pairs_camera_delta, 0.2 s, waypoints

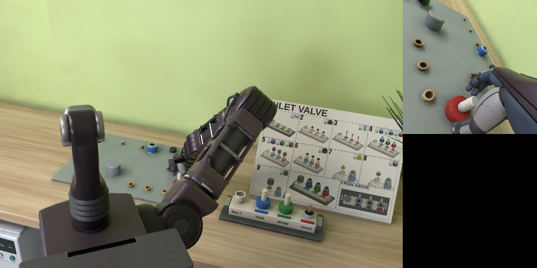R -65 137 1400, -5 86 51, -40 -48 78, 52, tips 13 7 104, 20 72 105, 5 72 106, -8 34 56, -18 32 49. Base. Camera 877, 5 -86 -51

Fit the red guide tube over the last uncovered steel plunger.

position x=+0 y=+13 z=+7 rotation rx=-0.2 ry=+0.1 rz=-0.1 grip=+1 thumb thumb_x=+0 thumb_y=+0 thumb_z=+0 index index_x=+0 index_y=+1 index_z=+0 middle middle_x=+0 middle_y=+1 middle_z=+0 ring ring_x=+0 ring_y=+0 ring_z=-1 little little_x=+0 little_y=+0 little_z=-1 | base forward=+0 left=+0 turn_left=+0.0
